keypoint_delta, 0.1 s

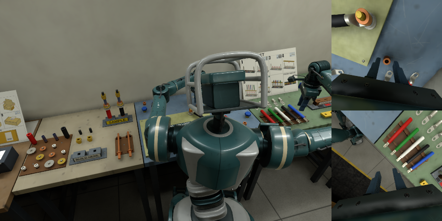R 644 637 798, 0 100 1, 32 -1 95, 33. L 168 787 1069, 0 100 -1, -41 1 91, 36. Base. Camera 822, -3 62 79, 100 6 0

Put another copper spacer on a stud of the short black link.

R500500500 L500506500495500498505500502 B500500500
